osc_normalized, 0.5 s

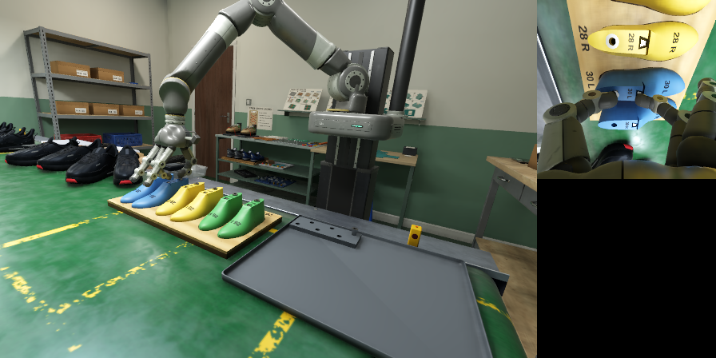R 537 -367 87, 5 0 -100, 99 9 5, 26, tips 0 -26 158, 30 117 163, 0 24 160, -30 121 160. Base. Camera 1006 359 317, -78 -57 -26, -60 80 7

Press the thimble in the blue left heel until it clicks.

[0.035, 0.004, -0.110, 0.001, 0.006, 0.011, 0.65, 0.000, 0.000, 0.000, 0.000, 0.019, -0.013, 0.000, 0.000, 0.000, 0.000, 0.000, -0.004, 0.000, 0.000, 0.000]
